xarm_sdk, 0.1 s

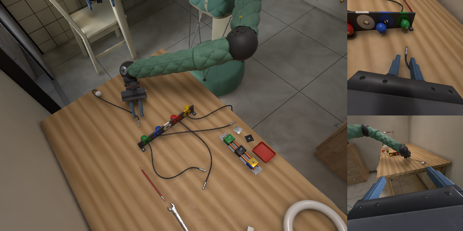R 680 -248 948, 35 92 -15, 93 -32 18, 110. L 922 331 767, 44 68 -58, 84 -54 0, 26. Camera 1080 892 1642, -27 -43 -86, -74 66 -10
right.set_servo_cartesian([680.5, -247.7, 947.7, 130.3, -76.2, 119.9])
right.set_gripper_position(850)
left.set_servo_cartesian([921.9, 331.4, 766.7, 179.7, -54.3, 57.4])
left.set_gripper_position(198)

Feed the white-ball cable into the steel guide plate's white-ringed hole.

right.set_servo_cartesian([680.4, -247.6, 947.8, 130.7, -76.1, 119.6])
left.set_servo_cartesian([921.6, 331.2, 766.8, 179.6, -54.3, 57.4])
left.set_gripper_position(0)
